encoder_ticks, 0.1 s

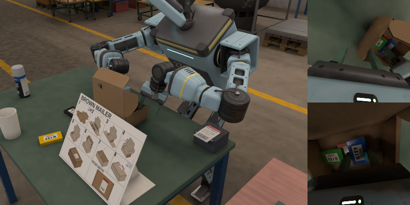R joints 112 27 -78 107 70 -94 67, 517 -80 31, 17 3 -99, 17 -99 0, 47. L joints 114 37 -78 124 -101 82 -67, 449 66 68, 14 -30 -94, 44 -84 33, 63. Torso joints 266. Base. Camera 1154 882 727, -58 -64 -50, -74 67 0
3318,2357,1157,3266,2849,973,2813,47,3348,2468,1165,3457,895,2976,1288,63,266,0,0,2048

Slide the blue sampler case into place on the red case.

3316,2358,1156,3266,2848,974,2812,61,3345,2462,1158,3449,899,2982,1285,63,266,0,0,2048
